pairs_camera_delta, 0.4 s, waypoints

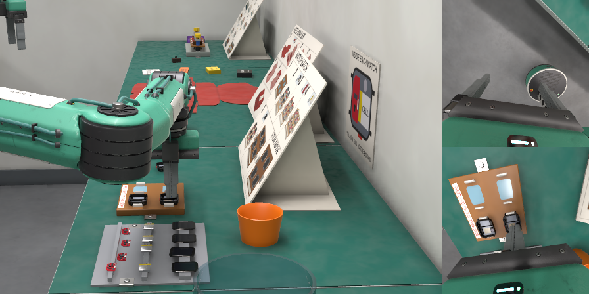R -100 88 1390, 0 96 29, 100 -2 6, 0. L -578 -296 1952, -1 96 29, 47 26 -84, 110. Base. Camera 537, 0 -96 -30

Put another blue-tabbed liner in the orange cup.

R: position x=+30 y=-32 z=-31 rotation rx=+0.3 ry=-0.6 rz=-0.4 grip=+1 | L: position x=+0 y=+0 z=+0 rotation rx=+0.1 ry=+0.0 rz=-0.1 | base forward=+0 left=+0 turn_left=+0.0
